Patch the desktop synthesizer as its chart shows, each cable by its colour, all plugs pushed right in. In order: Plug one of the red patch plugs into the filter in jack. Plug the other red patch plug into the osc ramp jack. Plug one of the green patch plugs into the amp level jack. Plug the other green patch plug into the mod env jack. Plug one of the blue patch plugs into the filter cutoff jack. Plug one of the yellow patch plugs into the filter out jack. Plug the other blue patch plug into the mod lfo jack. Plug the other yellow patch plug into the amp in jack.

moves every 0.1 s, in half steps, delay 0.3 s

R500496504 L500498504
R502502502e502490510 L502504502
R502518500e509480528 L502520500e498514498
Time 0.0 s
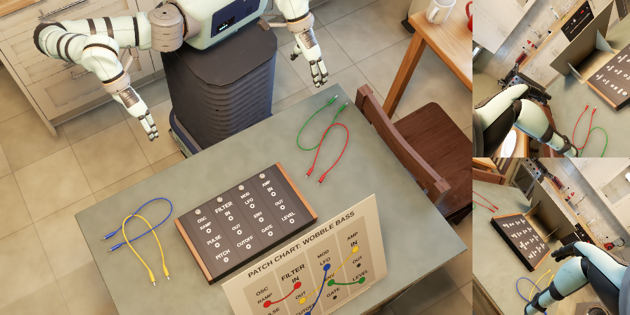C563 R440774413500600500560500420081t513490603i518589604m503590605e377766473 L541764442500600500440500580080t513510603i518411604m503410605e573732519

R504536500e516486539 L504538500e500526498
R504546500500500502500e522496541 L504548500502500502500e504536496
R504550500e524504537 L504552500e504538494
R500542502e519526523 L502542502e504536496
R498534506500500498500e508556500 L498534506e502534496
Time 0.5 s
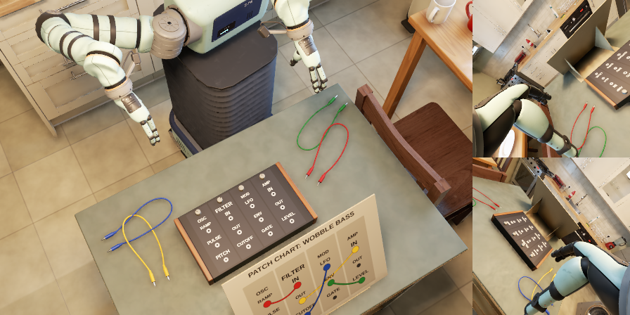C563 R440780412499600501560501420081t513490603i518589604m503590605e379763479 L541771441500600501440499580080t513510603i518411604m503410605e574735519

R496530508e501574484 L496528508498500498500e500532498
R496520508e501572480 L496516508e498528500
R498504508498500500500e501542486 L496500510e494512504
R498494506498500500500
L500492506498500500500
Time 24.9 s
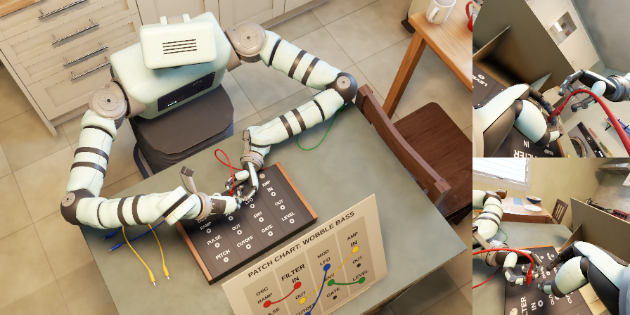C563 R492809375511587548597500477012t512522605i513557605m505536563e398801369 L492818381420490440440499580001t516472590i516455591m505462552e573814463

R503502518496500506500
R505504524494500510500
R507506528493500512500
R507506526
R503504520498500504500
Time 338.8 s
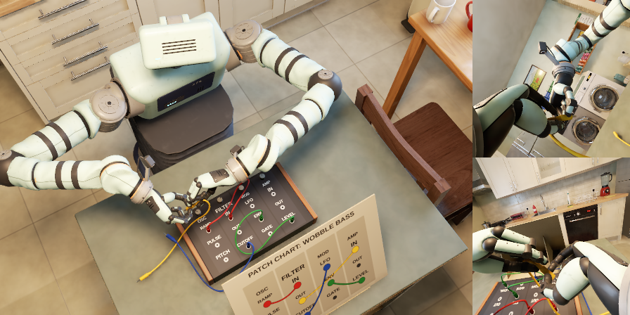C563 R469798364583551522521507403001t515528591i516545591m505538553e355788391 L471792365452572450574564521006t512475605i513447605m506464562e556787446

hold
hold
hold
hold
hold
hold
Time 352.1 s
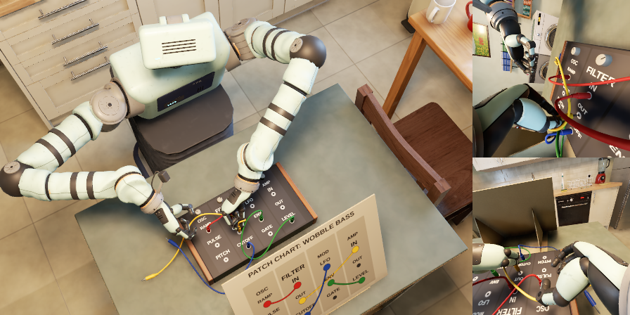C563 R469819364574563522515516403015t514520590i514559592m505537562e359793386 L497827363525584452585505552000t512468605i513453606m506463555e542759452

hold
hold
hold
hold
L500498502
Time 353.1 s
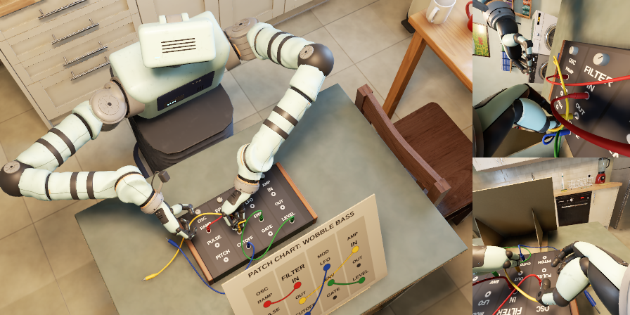C563 R469819364574563522515516403015t514520590i514559592m505537562e359793386 L497828363525584452585505552000t512468605i513453606m506463555e547766451

L502512502e510524492
L502510502e510522494
L502512504e508520494
L502514504e506518494
L502514502e504516494
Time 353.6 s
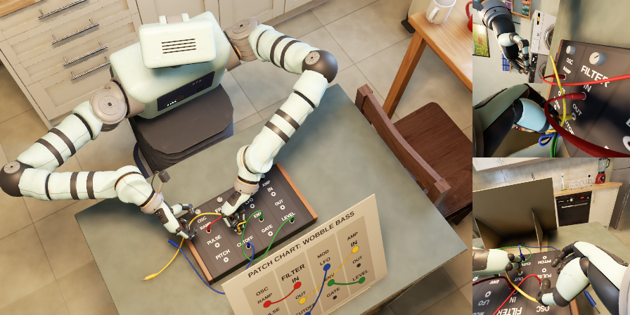C563 R469819364574563522515516403015t514520590i514559592m505537562e359793386 L497830363525584451585505552000t511467605i513453606m506463555e551771450

L502514502e508522494
Le504516494
hold
hold
hold
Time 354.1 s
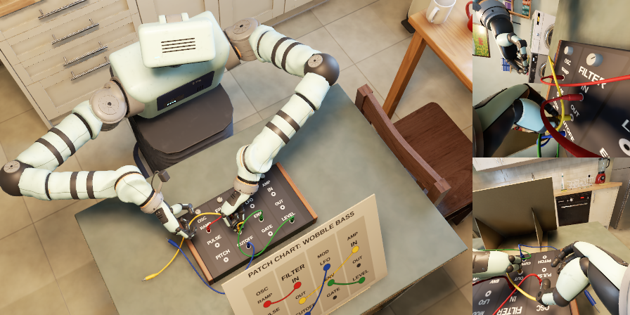C563 R469820364574563522515516403015t514520590i514559592m505537562e359793386 L497831363525584451585506552000t509467604i513453606m506463555e552775449

L502504502500500500500t504493498i501508497m500499500
L502498502t504499499i501502498m500500502e504506500
L502496502t504506500i500496499m500500504e504510498
L502498504502500500500t503507500i499494500
L502496502510500502500t502507500i499494500
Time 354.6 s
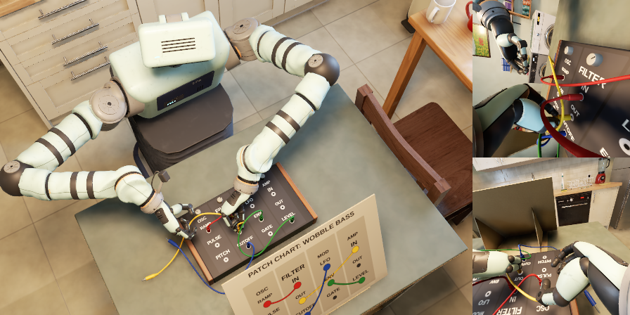C563 R469820364574563522515517403015t514520590i514559592m505537562e359793386 L497830363525583451585506552000t509467604i513453606m506463555e553775449

L502490498518500505500t501506500m500500502e493510488
L502490498522500505500t501504500
L504492498522500505500t501503500m499500502
L502494500514500505500m499500502
hold
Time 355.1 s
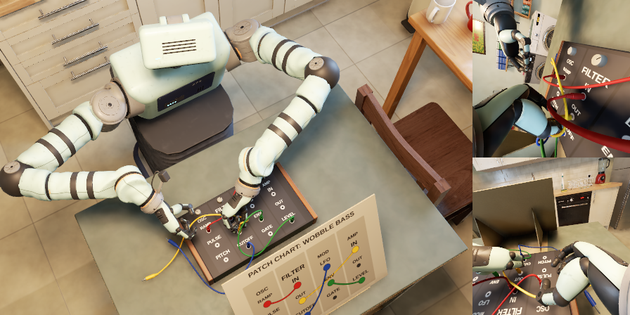C563 R469819364574563522515516403015t514520590i514559592m505537562e359793386 L497830363523588459585502553008t513475604i513447605m506463560e552776449

hold
Lm500500501
Lt499500501
hold
Li500501500
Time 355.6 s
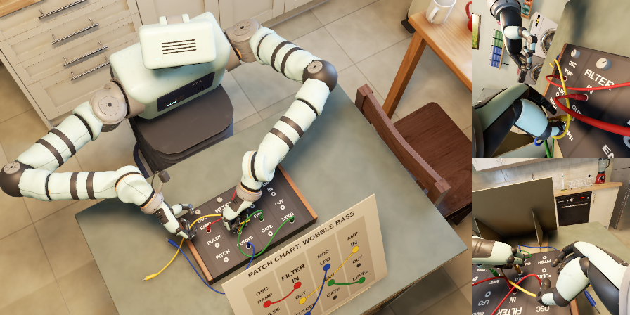C563 R469819364574563522515516403015t514520590i514559592m505537562e359793386 L497829363521592467585500553009t514476604i513446605m505463562e551777447

Lt499500500
Lt499500500
hold
Lt499500500
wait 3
L502496502t500494500i500505500
hold
L502496504t500494500i500505500
Lt500494500i500505500
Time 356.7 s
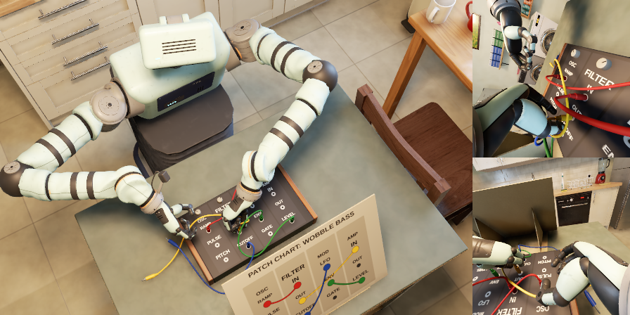C563 R469820364574563522515517403015t514520590i514559592m505537562e359793386 L497829363521592467585500553007t512475605i513447605m505463562e551777447

Lt500494500i500505500
Lt500497499i500502499
Lt501492497i501508497m500500499
Lt501489497i502511497m500500497
hold
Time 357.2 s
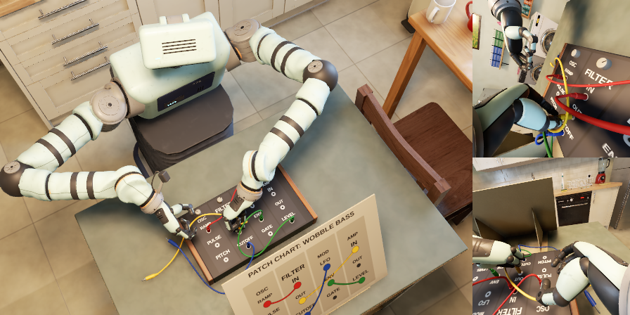C563 R469819364574563522515516403015t514520590i514559592m505537562e359793386 L498829363521592467585500553000t512468606i513452606m505463562e551777447

Lt501490497m500500497
Lm500500497
Li501511496
hold
Lt501489497m500500497
L500500506
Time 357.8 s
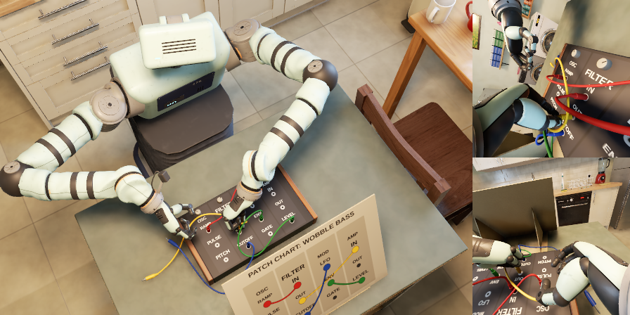C563 R469819364574563522515516403015t514520590i514559592m505537562e359793386 L498829363521592467585500553000t512467605i514453606m505463559e551777447

L500502506
L500504504
L502508502
L502512502
L502514502
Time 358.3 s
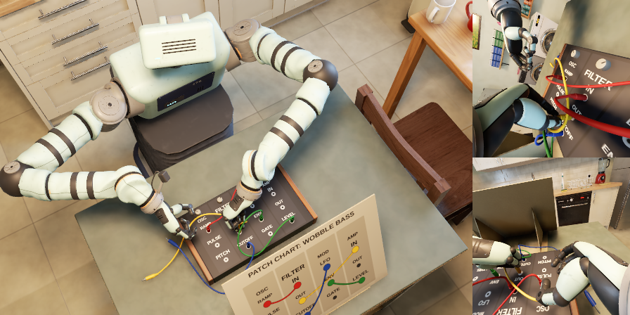C563 R469819364574563522515516403015t514520590i514559592m505537562e359793386 L497829363521592467585500553000t512467605i513453606m505463555e551777447

L502514502
L502514502
L502516502
hold
hold
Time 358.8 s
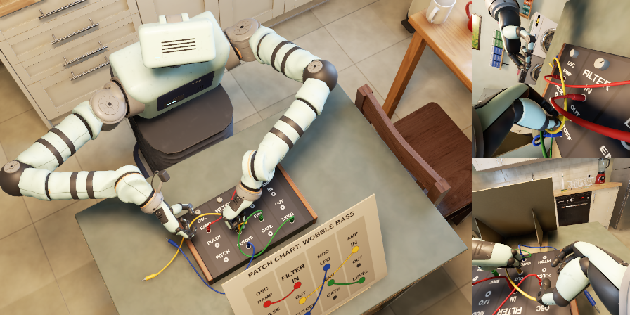C563 R469819364574563522515516403015t514520590i514559592m505537562e359793386 L497830363520592466585501553000t509467605i513453606m505463555e552778447

R494498500504504504500t500502500i500498499 L502502502t504490497i502510497m500499499
R486500497510508510500t500503500i500497499 L502496504500500500500t504495498i501506498m500500501
R476504495515512517500t500502500i500498500 Lt503504499i500497499m500500502
R468508491517516521500t500503499i500497499 L502498502t503510499i499490499m500501506
R466510489519518525500t501500500i500500501 Lt502510499m500500504
